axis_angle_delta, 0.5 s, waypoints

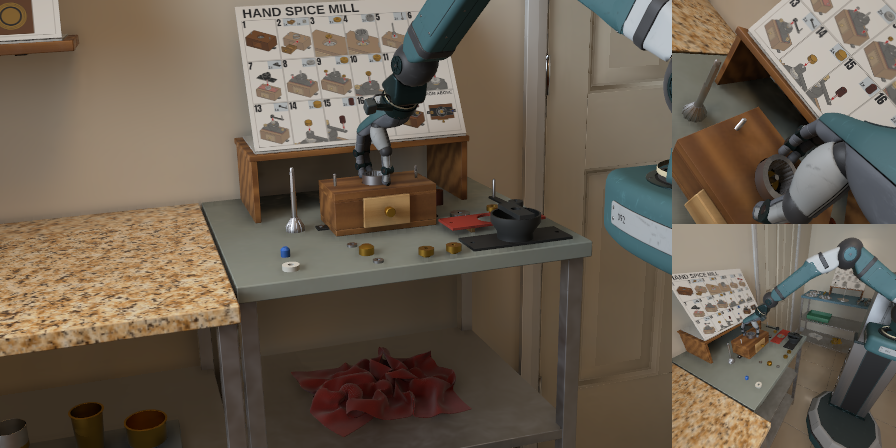R 244 -672 933, 0 -1 -100, 24 -97 1, 61, tips 15 9 124, 21 85 126, 4 85 126. Base. Camera 668 751 1273, -23 -93 -28, -97 25 -5

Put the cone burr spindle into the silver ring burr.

position: -0.1 -0.1 2.7; gripper: 6.0; thumb: 0.0 0.0 0.0; index: 0.0 0.0 0.0; middle: 0.0 0.0 0.0
base: 0.0 0.0 0.0
